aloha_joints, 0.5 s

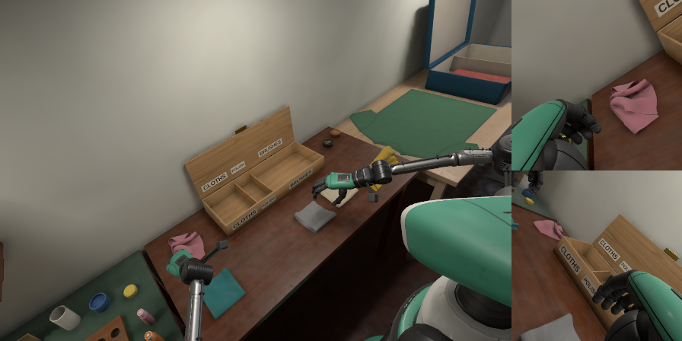R joints 116 79 -122 121 65 -18 23, 518 -200 944, 32 22 -92, 75 54 38, 60, tips 15 10 124, 21 84 125, 4 84 125, -13 85 122, -27 87 109. L joints 79 61 -76 95 44 -54 54, 642 318 927, 20 3 -98, -97 -14 -21, 59, tips 15 -10 125, 21 -84 125, 4 -84 126, -13 -84 122, -27 -86 109. Torso joints 237. Base. Camera 97 329 1692, 65 -40 -65, -62 -77 -15
[1.378, 1.070, -1.318, 1.657, 0.761, -0.949, 0.940, 0.62, 0.015, -0.010, 0.125, 0.021, -0.084, 0.125, 0.004, -0.084, 0.126, -0.013, -0.084, 0.122, -0.027, -0.086, 0.109, 2.021, 1.372, -2.129, 2.117, 1.134, -0.309, 0.398, 0.62, 0.015, 0.010, 0.124, 0.021, 0.084, 0.125, 0.004, 0.084, 0.125, -0.013, 0.085, 0.122, -0.027, 0.087, 0.109, 0.237, 0.000, 0.000, 0.000]

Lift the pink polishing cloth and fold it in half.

[1.348, 1.036, -1.321, 1.603, 0.695, -0.852, 0.946, 0.57, 0.015, -0.015, 0.124, 0.021, -0.081, 0.125, 0.004, -0.082, 0.126, -0.013, -0.083, 0.122, -0.027, -0.085, 0.109, 2.021, 1.372, -2.129, 2.116, 1.134, -0.309, 0.399, 0.62, 0.015, 0.009, 0.124, 0.021, 0.085, 0.125, 0.004, 0.085, 0.125, -0.013, 0.085, 0.122, -0.027, 0.087, 0.109, 0.237, 0.000, 0.000, 0.000]
